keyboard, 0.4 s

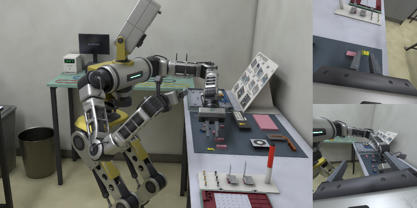R 73 407 1309, 38 8 92, 87 -36 -32, 110. L 243 563 1272, -5 61 -79, -100 1 6, 25. Base. Camera 1415, 1 32 95, 100 -2 0

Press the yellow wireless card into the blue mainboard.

L> a7 f12 s29
